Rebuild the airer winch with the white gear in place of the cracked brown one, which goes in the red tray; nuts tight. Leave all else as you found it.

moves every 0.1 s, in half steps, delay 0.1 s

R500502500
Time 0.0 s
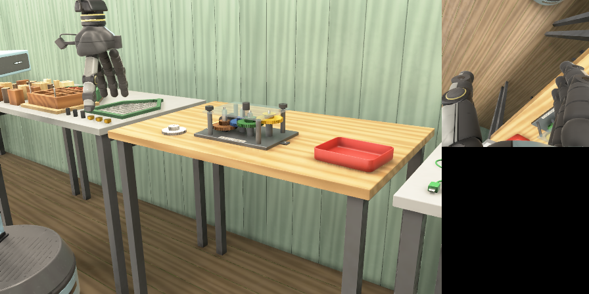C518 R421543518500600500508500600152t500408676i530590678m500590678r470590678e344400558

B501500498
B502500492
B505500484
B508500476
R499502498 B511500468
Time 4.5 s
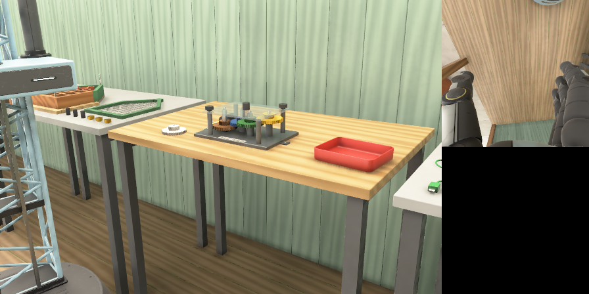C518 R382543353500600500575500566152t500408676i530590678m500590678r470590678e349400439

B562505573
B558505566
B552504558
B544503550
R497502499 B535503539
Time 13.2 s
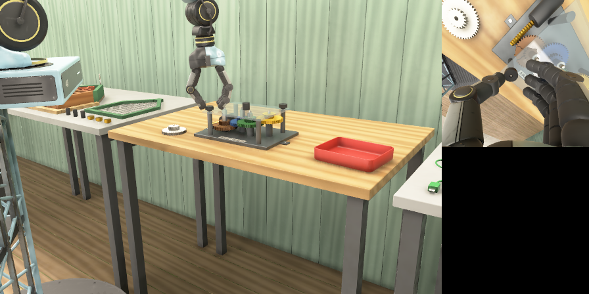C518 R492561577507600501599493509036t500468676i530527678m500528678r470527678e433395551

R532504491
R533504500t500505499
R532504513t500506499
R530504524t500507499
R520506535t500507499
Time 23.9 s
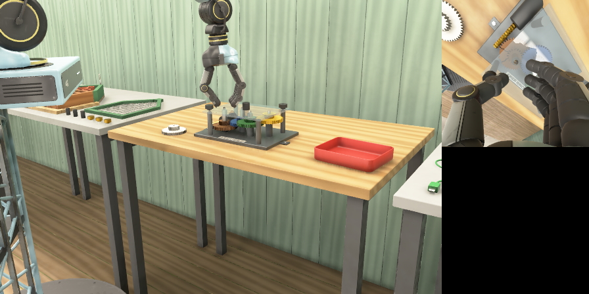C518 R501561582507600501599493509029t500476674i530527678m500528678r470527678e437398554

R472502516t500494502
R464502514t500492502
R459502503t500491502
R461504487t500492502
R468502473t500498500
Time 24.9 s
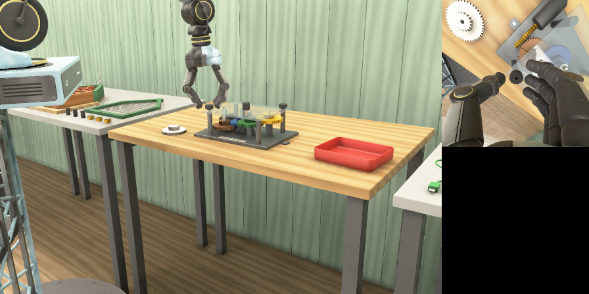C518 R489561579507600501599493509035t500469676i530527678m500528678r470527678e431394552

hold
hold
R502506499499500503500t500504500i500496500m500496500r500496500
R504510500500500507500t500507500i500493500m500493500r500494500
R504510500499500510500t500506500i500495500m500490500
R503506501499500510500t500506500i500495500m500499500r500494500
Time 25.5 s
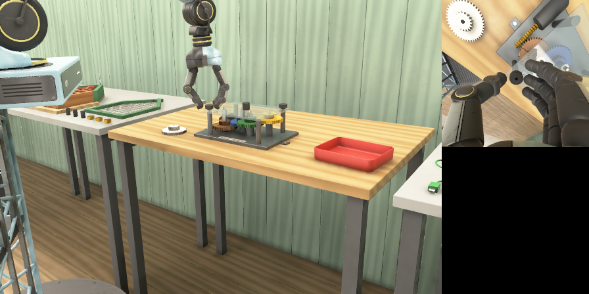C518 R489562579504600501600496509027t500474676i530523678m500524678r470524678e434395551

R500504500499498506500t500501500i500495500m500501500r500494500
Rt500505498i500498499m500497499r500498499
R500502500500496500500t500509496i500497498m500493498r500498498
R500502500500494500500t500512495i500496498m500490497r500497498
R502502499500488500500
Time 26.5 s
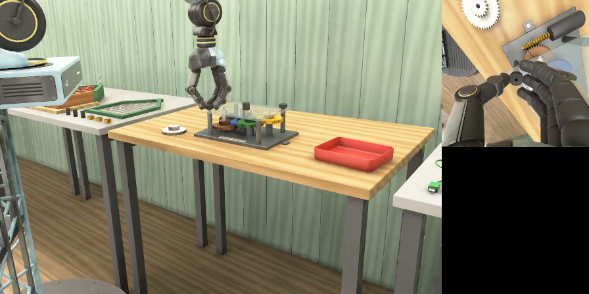C518 R489562579500600500584500554022t500478675i530515676m500524678r470515676e439396545

R503502501501390502500i500499500
R503500501501390502500
R503500501500390500500m500490497
R503500501500390500500
R503500501500392500500
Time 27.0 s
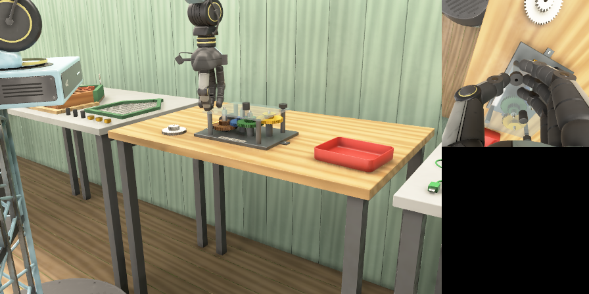C518 R489562579500600500503500600022t500478675i530514676m500523678r470515676e446397535

R503500501501392502500
R501500502501390502500t500510497
R501502502501390502500m500489497
R501502502502396499500
R499500503502400499500m500488497r500499500
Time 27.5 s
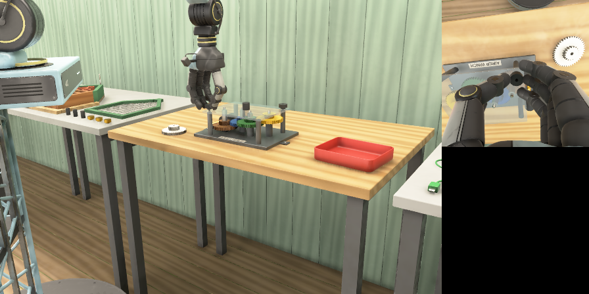C518 R490562579500600499426500567022t500479675i530514676m500524678r470515676e453399525

R498500504500402500500
R499502503501408502500
R498500501501440502500
R498498501
R498494501i500499500m500486496
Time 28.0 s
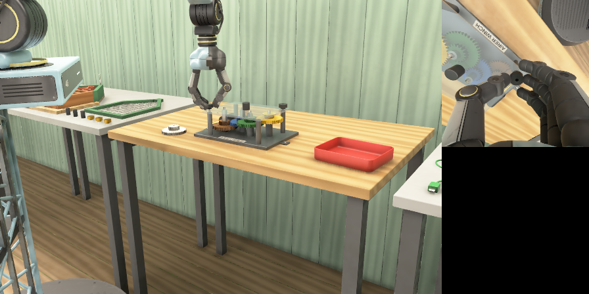C518 R490562579500600500400500495022t500479675i530514676m500524679r470514676e459403515

R498492501t500508498m500487496
R499488498t500509497
R499486498t500508498i500500501
R500480500t500504499i500503501m500489496r500502501
R502474499
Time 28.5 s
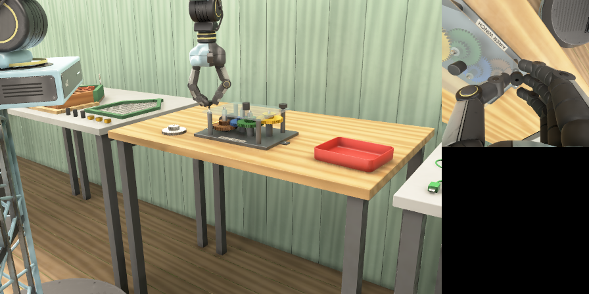C518 R490558579500600500400500493022t500479675i530514677m500524679r470514676e457401513

R506460491
R514450481m500490497
R527456464
R539474446t500506498e478482459
R548504431t500507498i500499500m500490497
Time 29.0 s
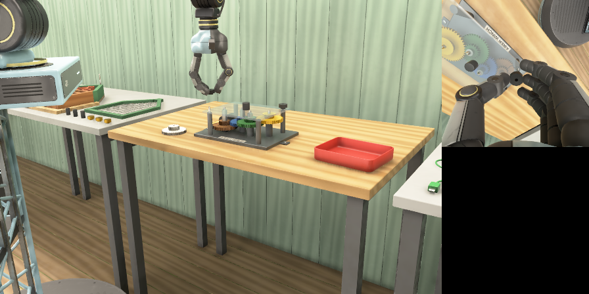C518 R494548574500600500400500494022t500478676i530516677m500523679r470516677e451396506

R555526422
R560542416m500489497r500499500
R564544411i500499500
R564544411
R561542413t500509497i500498499m500488496r500499500
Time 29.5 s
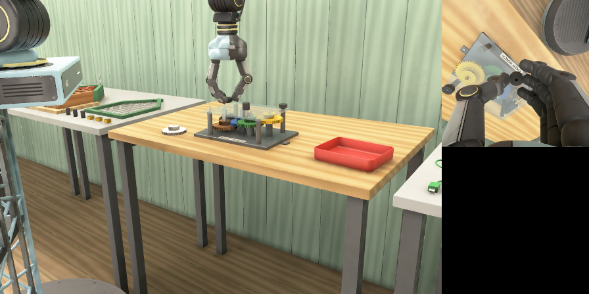C518 R508555553499600500400499494022t500479676i530515677m500524679r470515677e458402494

R556542421m500487496
R552542426t500510497r500499500
R552552429t500510496i500498499m500486495r500498499
R550560430499502498500
R549566433t500510496m500485495
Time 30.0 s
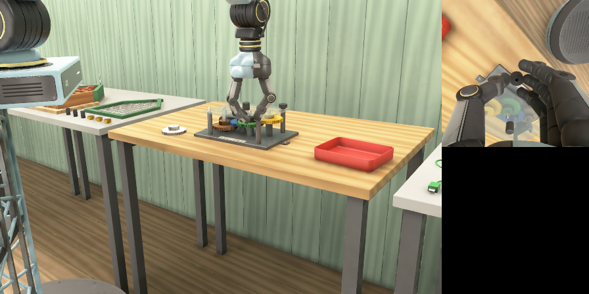C518 R522566533499600500400499494021t500479676i530513676m500524679r470514676e467412483

R544566436t500510497i500499500
R534568452
R519568471
R508556490
R503538498
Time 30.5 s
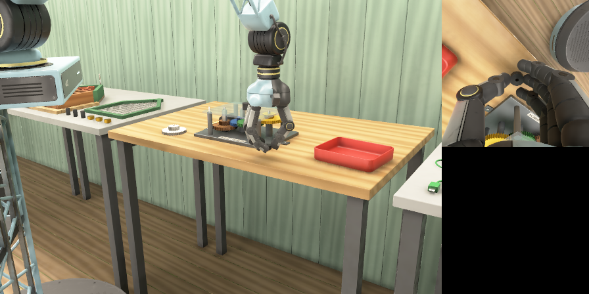C518 R531583521499600500400499494021t500480676i530512676m500524679r470513676e476425479

R500518500
hold
hold
hold
hold
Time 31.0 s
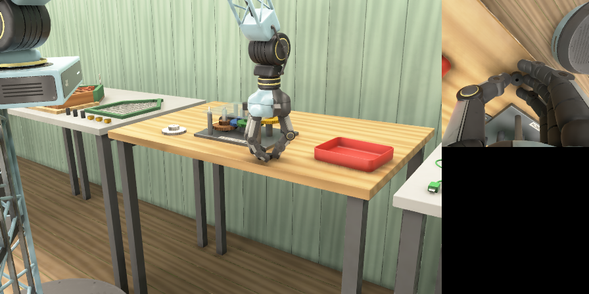C518 R531586521500600500400500494021t500480676i530512676m500524679r470513676e477426480

R500504500
R500506500
R500502500
Rt500509497m500486496
Rm500484495
hold
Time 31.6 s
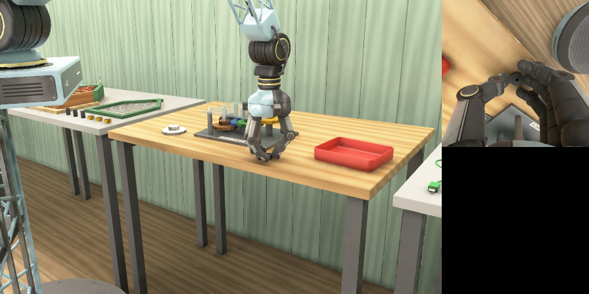C518 R531586521500600500400500494021t500480676i530512676m500524679r470513676e477426480

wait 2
Rt500508497m500485495
Rt500504499m500493498
Rt500499500m500500501
Ri500501500m500501500r500501500
hold
Rt500499499i500502500m500501499r500502500
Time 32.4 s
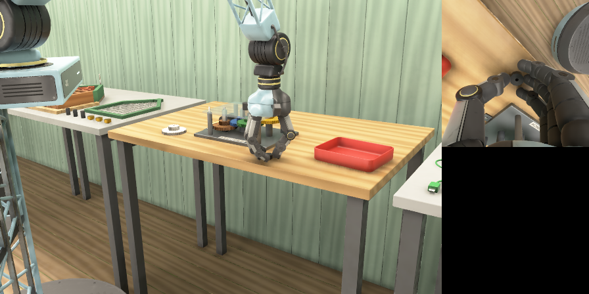C518 R531586521500600500400500494025t500478676i530512676m500526679r470513676e477426480

Rt500499500i500503500m500502500r500503500
R500502500500498500500t500494500i500507501m500505500r500507501
R500500500t500491500i500513501m500508499r500512501
R500484500t500491500i500513502r500512502
R500464500i500510501m500503499r500510501
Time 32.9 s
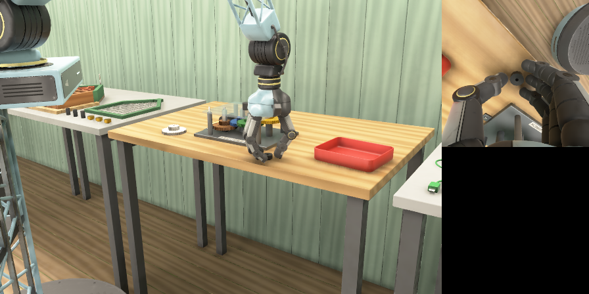C518 R531585521500600500400500493039t500471676i530524677m500533678r470524677e476425479

R500440500i500506501m500499500
R501426502500504500500m500497500
R503422512500520500500m500497500
R506430525500540500500
R510448538500560500500
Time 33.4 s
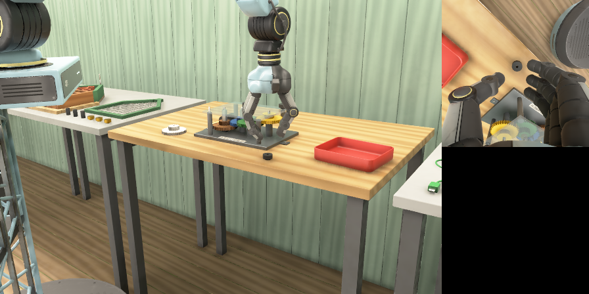C518 R532567523501600500400501507040t500468676i530529678m500531678r470530678e468414480

R513466546501576502500
R516478551501582502500
R516482551500584500500
R514484551500584500500
R515484550500584500500
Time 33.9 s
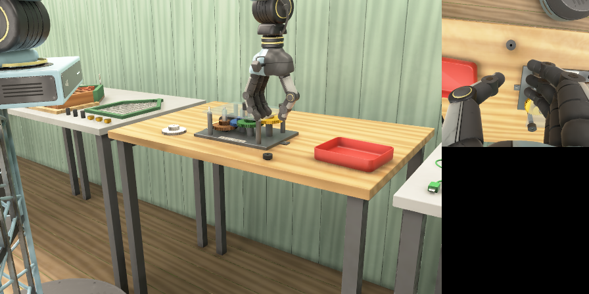C518 R535560536500600500429500571039t500468676i530530678m500530678r470530678e466409496

R515484550498582501500
R515484550498582501500
R514484551500584500500
R515484550500584500500
R515484550500584500500
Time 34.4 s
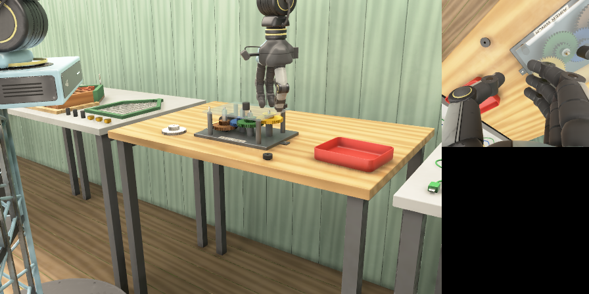C518 R539555549500600500496500600039t500468676i530530678m500530678r470530678e465408512

R516484551500584500500
R514484551499584498500
R514484551499582498500
R515484550500582500500
R515484550500584500500
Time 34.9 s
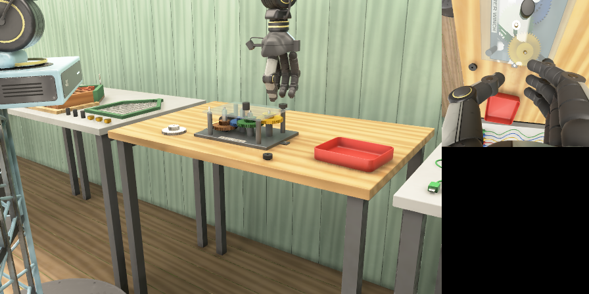C518 R543551562500600500565500576039t500468676i530530678m500530678r470530678e462408528

R515488550500584500500
R514494551500584500500
R515508550500584500500
R516524547500580500500
R510546538500564500500
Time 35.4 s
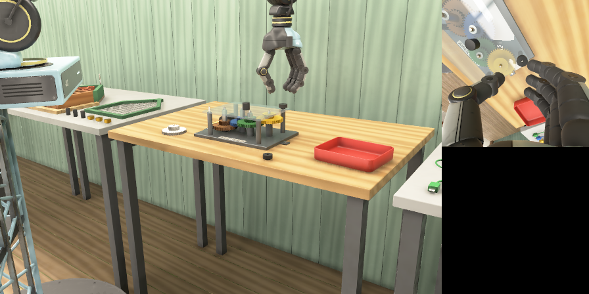C518 R547551574500600500599500513039t500468676i530530678m500530678r470530678e461413543

R507562526499544498500
R503558512499524498500
R500544504
R500524500
hold
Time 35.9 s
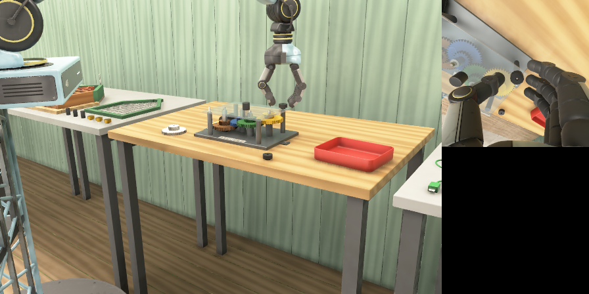C518 R548562578500600500600500491039t500468676i530530678m500530678r470530678e465420550

hold
hold
hold
R500498500500500493500t500502500i500499500m500498500
R500496500499500487500i500499500m500499500
R504494500500500488500t500506499i500498500m500497499r500498500
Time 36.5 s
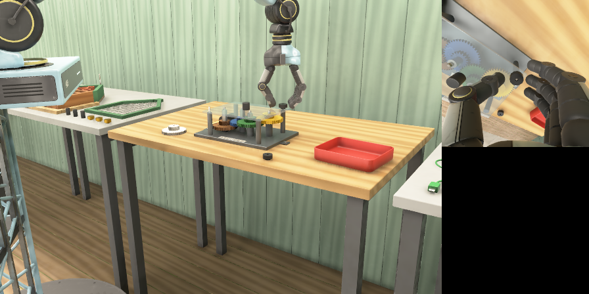C518 R548562578505600500600495491037t500469676i530529678m500529678r470530678e463418550

R511498495t500501500m500498500
R520502483t500504499m500498500r500499500
R520504473t500499500r500499500
R521502474
R527502475t500501500
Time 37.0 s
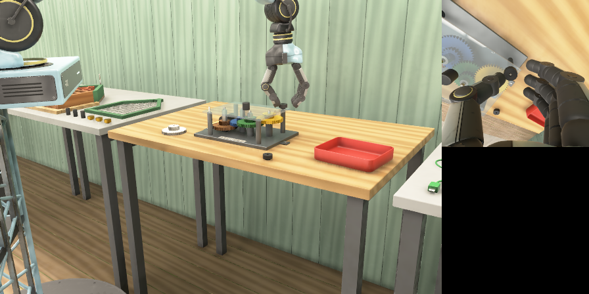C518 R551561575507600500599493491035t500469676i530528678m500527678r470528677e463418549

R530504483r500500501
R533504493t500505499
R533504507t500506499
R531506518t500507499
R523508528t500507499
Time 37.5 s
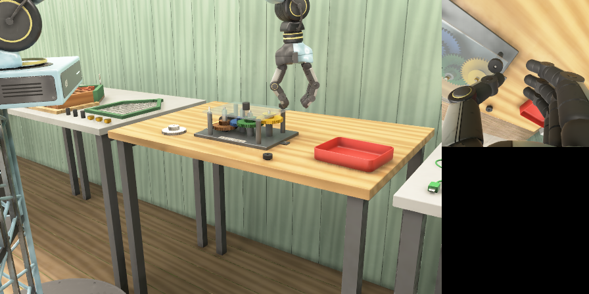C518 R559561572506600499600494492034t500470676i530528678m500527678r470528678e468422547

R514506536
R503506538
R494504532t500498501
R486502526t500497501
R480502520t500496501
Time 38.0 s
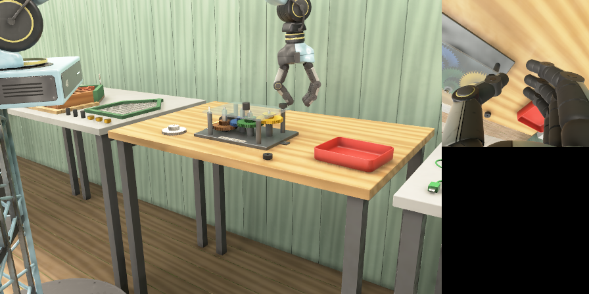C518 R561561580507600499599493492029t500475675i530528678m500527678r470528678e468425551

R473502513t500494502
R468502506t500493502
R468502494t500492502
R468504483t500491502
R475504473t500491502
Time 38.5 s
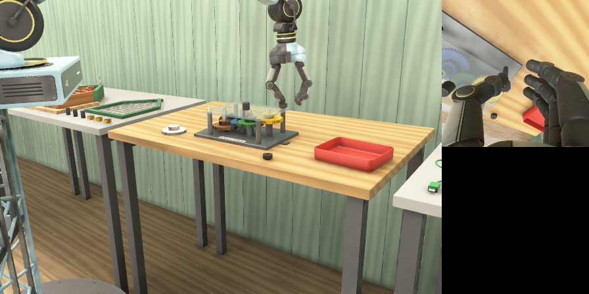C518 R553561582507600500599493491031t500472675i530528678m500527678r470528678e464420552

R484506468t500492502
R496504464
R506502468t500498500
R513502472t500501500
R519502478t500503499
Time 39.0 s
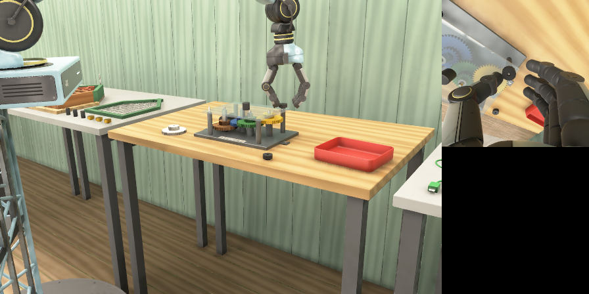C518 R552561574507600500599493491040t500464677i530528678m500527678r470528678e464418548

R528502484t500505499
R533502493t500506499
R532502506t500508498
R531504518t500510498
R525504531t500511498
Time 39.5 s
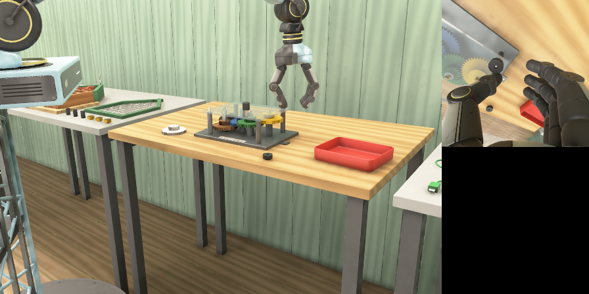C518 R558561571506600499600494492039t500464677i530528678m500527678r470528678e467421547

R516506540t500508499
R504504543
R494502535
R486502526t500498500
R480502520t500496501
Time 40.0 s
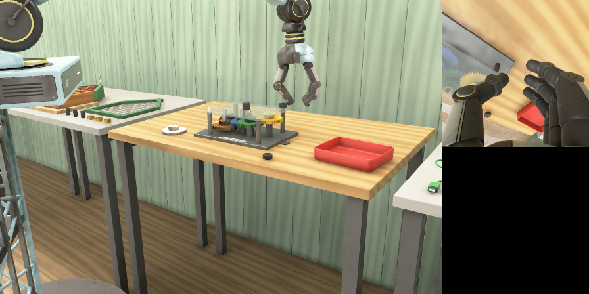C518 R560561580507600499599493492028t500476675i530528678m500527678r470528678e468424551

R473502513t500494501
R468502506t500492502
R468502494t500491502
R470504483t500490502
R477504475t500491502
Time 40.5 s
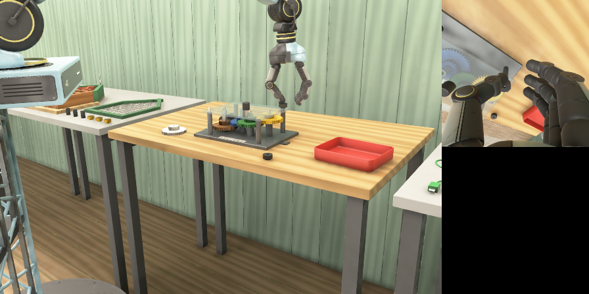C518 R553561582507600500599493491032t500472675i530528678m500527678r470528678e464420552

R485504469t500492502
R492504477
Rt500498501
Rt500501500
Rt500504499
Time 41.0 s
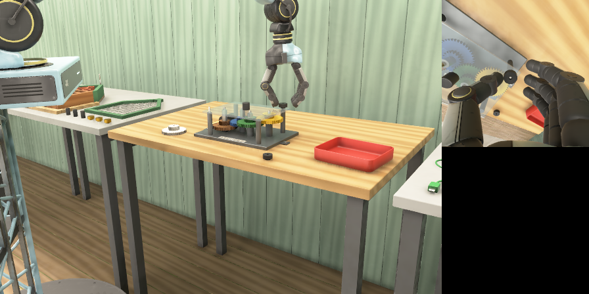C518 R551561578507600500599493491039t500465677i530528678m500527678r470528678e463418550

R501502497t500505499
R504502488t500505499
R506502477t500505499
R515502471t500506499
R521502474
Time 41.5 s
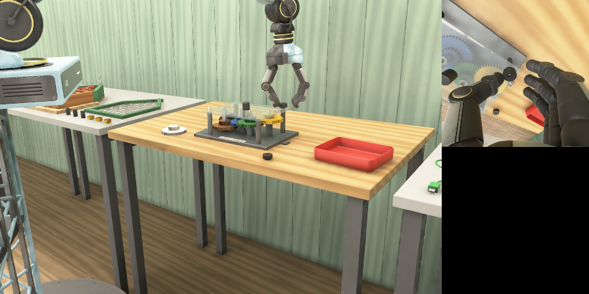C518 R552561574507600500599493491038t500466677i530528678m500527678r470528678e464418548

R530502483t500507498
R534502494t500508498
R536502508t500509498
R532502520t500510498
R524504530
